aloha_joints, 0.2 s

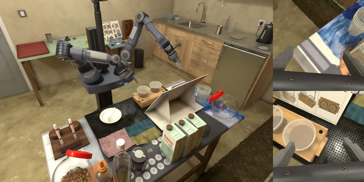R joints 18 41 63 114 91 -46 59, 485 12 165, 55 35 -76, 54 -84 0, 101. L joints 40 7 24 107 110 -37 70, 476 473 207, 47 47 -75, 70 -71 0, 104. Torso joints 459. Base. Camera 1276 -491 782, -68 45 -58, 55 84 0
[0.701, 0.123, 0.425, 1.871, 1.921, -0.646, 1.220, 0.95, 0.306, 0.718, 1.093, 1.997, 1.585, -0.800, 1.034, 0.91, 0.459, 0.000, 0.000, 0.000]

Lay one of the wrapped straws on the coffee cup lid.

[0.701, 0.122, 0.426, 1.869, 1.925, -0.649, 1.216, 0.95, 0.494, 0.602, 1.145, 2.025, 1.662, -0.769, 0.991, 0.85, 0.458, 0.000, 0.000, 0.000]
